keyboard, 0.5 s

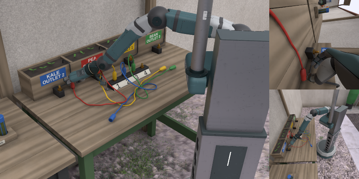R -310 881 1463, -37 72 59, -89 -10 -44, 30, tips 15 25 124, 22 70 125, 4 69 125. Base. Camera 1783, 1 53 85, 100 -1 0

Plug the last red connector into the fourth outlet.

> a7 f31 w17 e1 l1
